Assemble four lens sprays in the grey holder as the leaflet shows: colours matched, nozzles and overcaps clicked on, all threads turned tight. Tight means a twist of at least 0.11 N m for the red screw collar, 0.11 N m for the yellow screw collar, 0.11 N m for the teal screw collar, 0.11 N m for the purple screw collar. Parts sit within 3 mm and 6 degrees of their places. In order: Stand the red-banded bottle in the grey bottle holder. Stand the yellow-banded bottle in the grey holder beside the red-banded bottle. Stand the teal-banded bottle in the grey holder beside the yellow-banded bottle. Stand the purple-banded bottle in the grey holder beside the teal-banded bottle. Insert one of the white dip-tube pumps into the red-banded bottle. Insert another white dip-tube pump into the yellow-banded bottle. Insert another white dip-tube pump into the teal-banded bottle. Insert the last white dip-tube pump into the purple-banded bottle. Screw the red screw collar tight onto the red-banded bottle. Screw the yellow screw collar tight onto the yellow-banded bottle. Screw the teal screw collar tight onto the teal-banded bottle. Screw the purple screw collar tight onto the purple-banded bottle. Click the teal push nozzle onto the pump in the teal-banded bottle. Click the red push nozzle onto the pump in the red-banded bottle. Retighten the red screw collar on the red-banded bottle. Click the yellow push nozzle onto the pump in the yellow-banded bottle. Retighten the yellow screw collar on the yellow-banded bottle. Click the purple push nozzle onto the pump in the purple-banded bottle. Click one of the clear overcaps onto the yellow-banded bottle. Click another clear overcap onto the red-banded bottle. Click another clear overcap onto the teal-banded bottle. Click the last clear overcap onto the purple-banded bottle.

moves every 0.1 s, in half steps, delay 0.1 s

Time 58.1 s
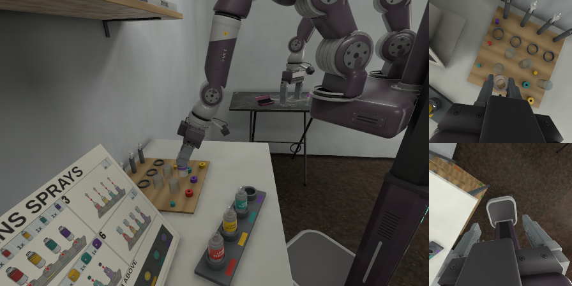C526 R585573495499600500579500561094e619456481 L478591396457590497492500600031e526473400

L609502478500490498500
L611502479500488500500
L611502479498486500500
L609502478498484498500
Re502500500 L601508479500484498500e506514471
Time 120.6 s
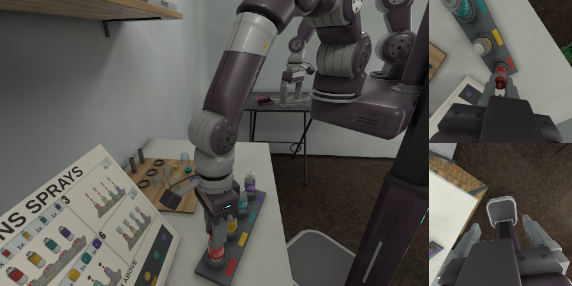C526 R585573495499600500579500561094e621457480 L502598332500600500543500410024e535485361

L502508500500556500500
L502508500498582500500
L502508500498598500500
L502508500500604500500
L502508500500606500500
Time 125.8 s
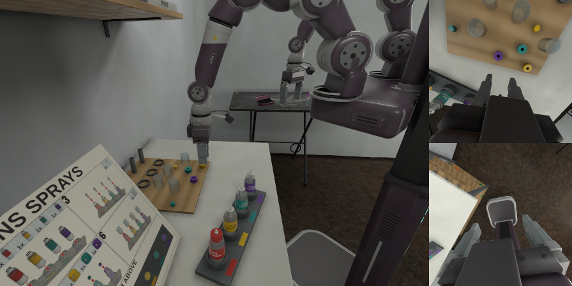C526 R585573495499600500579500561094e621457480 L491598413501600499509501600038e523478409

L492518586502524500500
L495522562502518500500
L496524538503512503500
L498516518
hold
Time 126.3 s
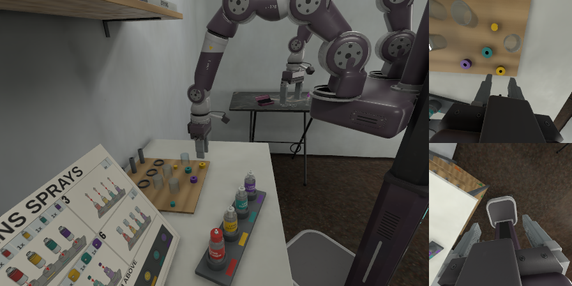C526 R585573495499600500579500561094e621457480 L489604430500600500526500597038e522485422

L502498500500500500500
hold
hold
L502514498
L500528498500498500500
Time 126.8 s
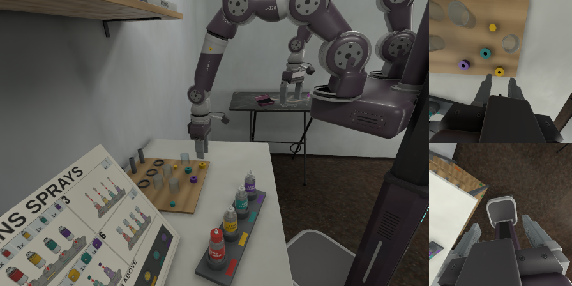C526 R585573495499600500579500561094e621457480 L489605431500600500526500597038e521486422

L498534498
L498536498
L502534498
L502528498
L502518498
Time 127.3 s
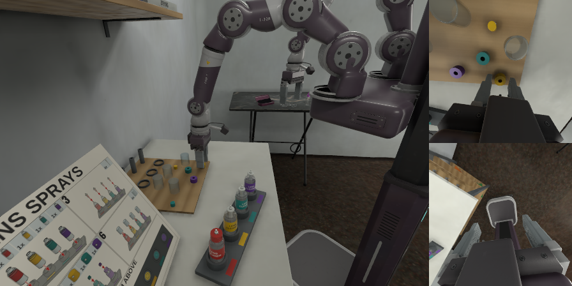C526 R585573495499600500579500561094e621457480 L489615430501600500525500597038e518494423

L502508500
hold
hold
L502496498500498500480
hold
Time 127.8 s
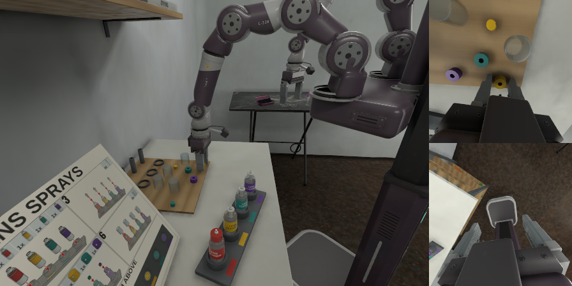C526 R585573495499600500579500561094e621457480 L489617430501600500525500597038e517497423

L502498500
hold
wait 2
L507476485500498502500
L513456468500492502500
L519450443500484500500
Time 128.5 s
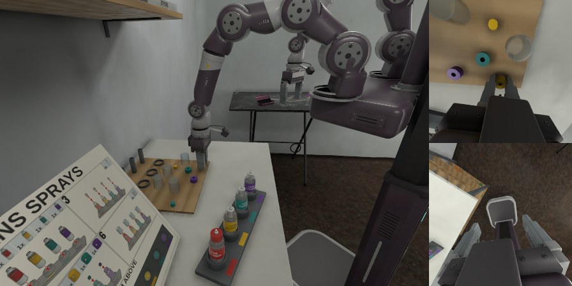C526 R585573495499600500579500561094e621457480 L489615429500600500524500597024e518495422

L526456420500478498500
L528462408500474498500
L529466402498472500500
L532468400498470500500
L532470400498468500500
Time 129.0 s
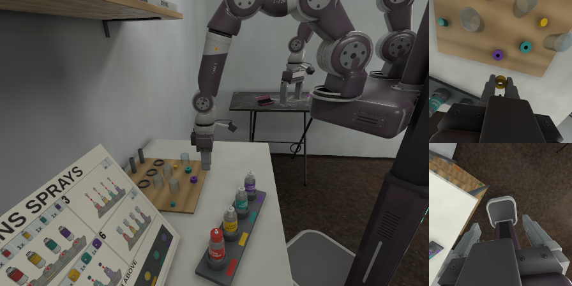C526 R585573495499600500579500561094e621457480 L495604408500600501503499600024e522482407

L532470400498466500500
L532470400498466500500
L530468400498468498500
L530468400498468498500
L532470400498466500500
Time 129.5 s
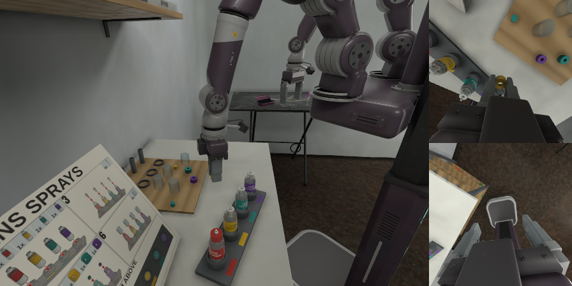C526 R585573495499600500579500561094e621457480 L502596381500600501473499596024e529475389

L531472402498466500500
L530474408498470500500
L526480416498474500500
L520490437498480500500
L513500458498488498500
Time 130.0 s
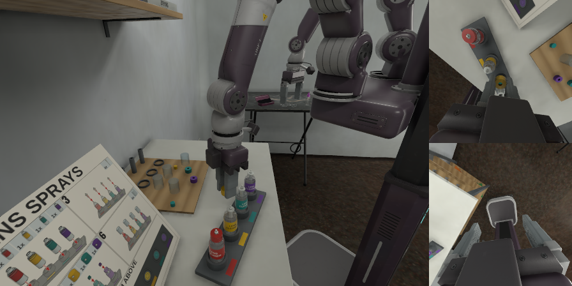C526 R585573495499600500579500561094e621457480 L509589356500600500446499584024e538471374

L507506479498494500500
L503508495
L502506500500500500500
hold
L502500500
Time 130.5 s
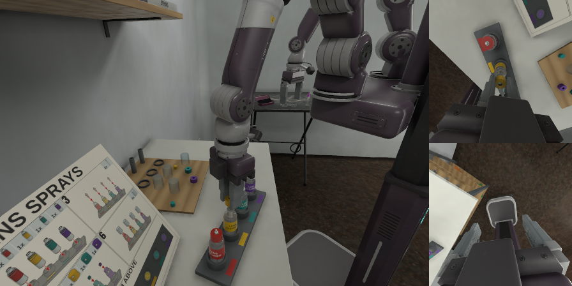C526 R585573495499600500579500561094e621457480 L511591350500600500441500581024e538473370

hold
hold
hold
L502508500
L502516498
L502516498
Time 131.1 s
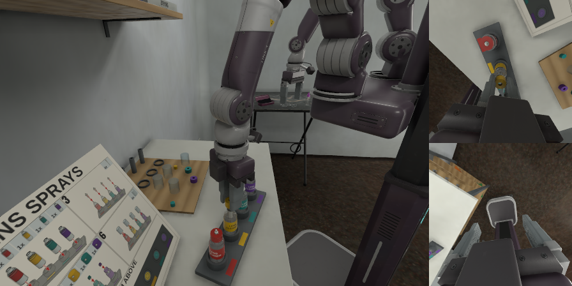C526 R585573495499600500579500561094e621457480 L511593350501600500441500581024e538474370

L504514501
L504514501
L502512500
L502510500
hold
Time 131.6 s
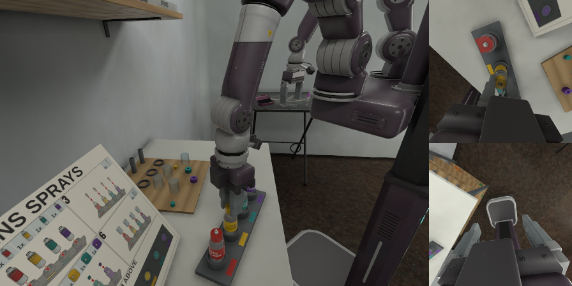C526 R585573495499600500579500561094e621457480 L511596350500600500441500581024e537477369

hold
L502506500500530500500
L502508500500564500500
L502508500498588500500
L502508500498604500500
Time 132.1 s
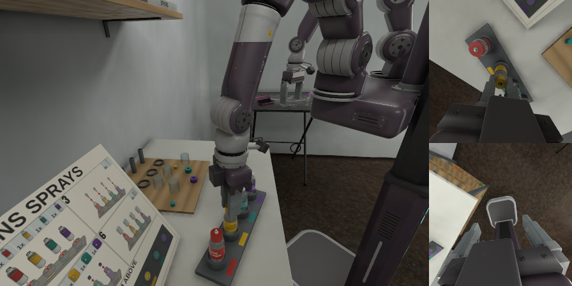C526 R585573495499600500579500561094e621457480 L511596350500600500470500595024e536477369

L502508500500610500500
L502508500500610500500
L504508501498610500500
L504508501498610500500
L502508500498610500500
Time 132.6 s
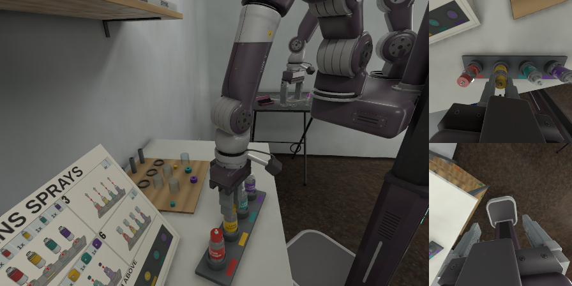C526 R585573495499600500579500561094e621457480 L511596350500600500566500575024e536477369

L502508500498612500500
L504508501498612500500
L504508501498610500500
L503508503498610500500
L503506503500604498500
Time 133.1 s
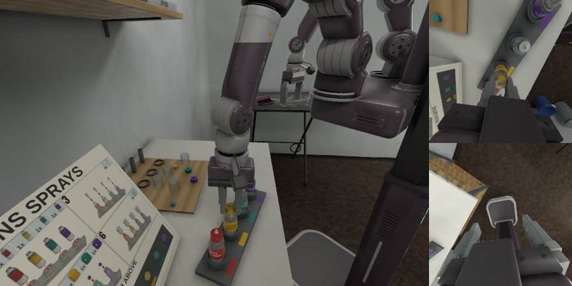C526 R585573495499600500579500561094e621457480 L511597350500600500598500480024e536477368

L504502501500564498500
L504498501500522500500
hold
hold
L503496503500454500510
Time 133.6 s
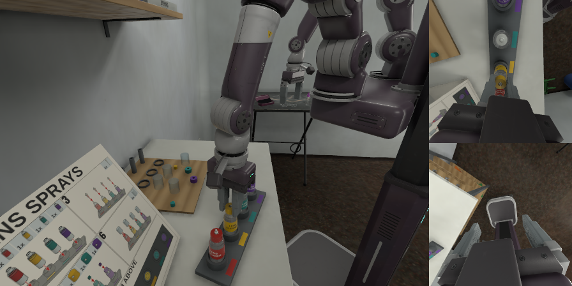C526 R585573495499600500579500561094e621457480 L511597350500600500583500444024e537477369

L505496503500408500508
L503498503500394500500
L502498500500392500500
L500498500502390500500
L500498500502390500500
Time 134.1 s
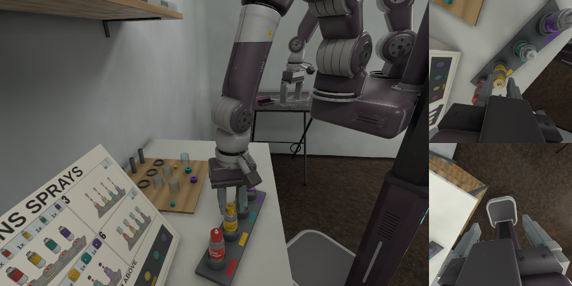C526 R585573495499600500579500561094e621457480 L511596350500600500596500527032e537477369

L502498500500390500500
L502498500500392500500
L502498500502392500500
L502498500502390502500
L502498500500390502500
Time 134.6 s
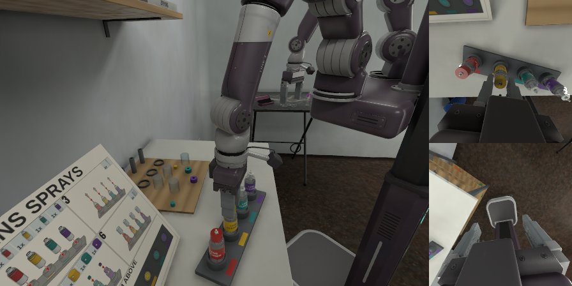C526 R585573495499600500579500561094e621457480 L511596350500600500525500597032e537477369

L502498500500392500500
L502498502502392500500
L502498502502392500500
L502498500502392500500
L502498500500390500500
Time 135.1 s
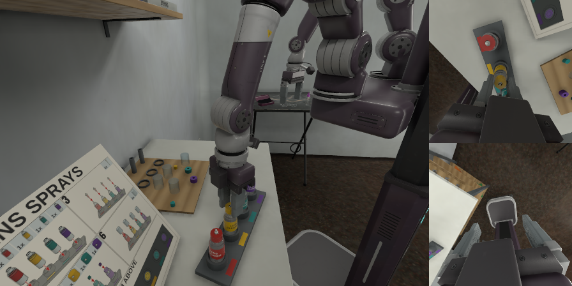C526 R585573495499600500579500561094e621457480 L511596350500600500429500571032e537477369

L502498500500390500500
L502498500500392502500
L502498500500392502500
L502498500502390502500
L502498500502390502500
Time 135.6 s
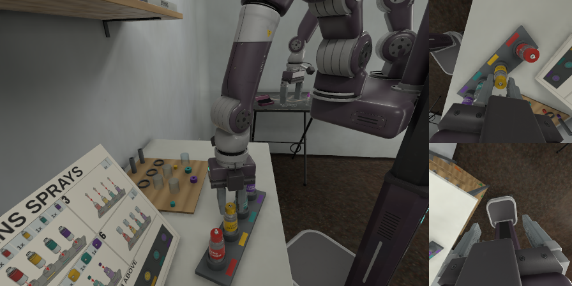C526 R585573495499600500579500561094e621457480 L511596350500600500403500474032e537477369

L502498500500392500500
L502498500500392500500
L502498500502392500500
L502498500502392502500
L502498500500394502500
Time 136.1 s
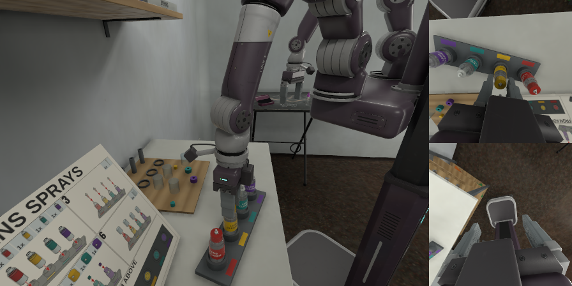C526 R585573495499600500579500561094e621457480 L511596350500600500474500403032e537477369

L502498500500410500500
L502498502500432500486
L502498502500462500500
hold
hold
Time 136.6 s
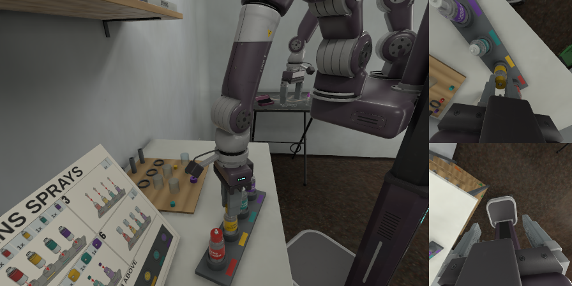C526 R585573495499600500579500561094e621457480 L511596350500600500536500407024e537477369

L502500500500506500493
L502504500500530500504
L502508500500560500500
L502510500500586500500
L502510500500602500500
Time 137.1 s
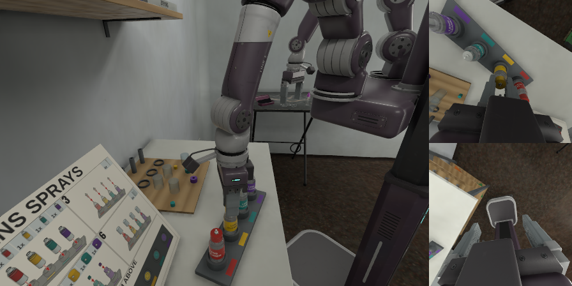C526 R585573495499600500579500561094e621457480 L511596350500600500505500400024e536477369

L502510500500610500500
L504510501498610500500
L504510501498610498500
L504510501498610498500
L504510501498610498500
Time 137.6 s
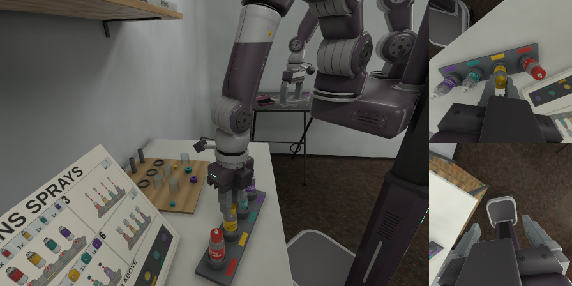C526 R585573495499600500579500561094e621457480 L511597350500600500417500444024e536477369

L504510501500610498500
L504510501500610498500
L504510501498610500500
L504510501498610500500
L504510501498610498500
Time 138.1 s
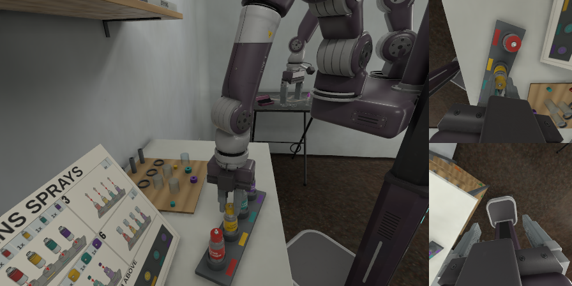C526 R585573495499600500579500561094e621457480 L511597350499600500410500543024e536477369

L504510501498610498500
L506510501498610498500
L506510501498610498500
L506510501498610498500
L506510501498610498500
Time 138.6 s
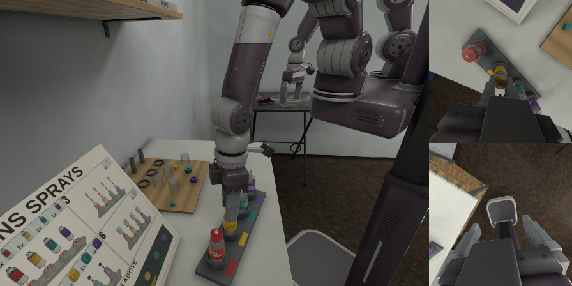C526 R585573495499600500579500561094e621457480 L511597350500600500491500600024e536477369

L506510499498610498500
L504510499498610498500
L504510499498610498500
L504510499498610500500
L504510499498610500500
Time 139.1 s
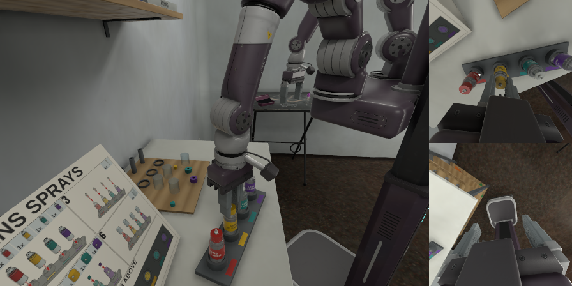C526 R585573495499600500579500561094e621457480 L511597350500600501581499559024e536478368

L504510499498610500500
L504510501498610500500
L504510501498610500500
L502508498498604500500
L502504498498564500500
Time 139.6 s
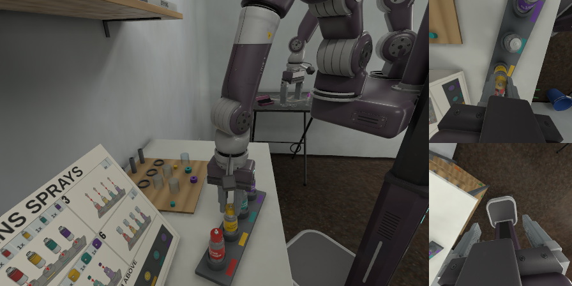C526 R585573495499600500579500561094e621457480 L511597350500600500592500461024e536478369

L504500501500522500500
L504500501500506500500
hold
hold
L502498500500452500510
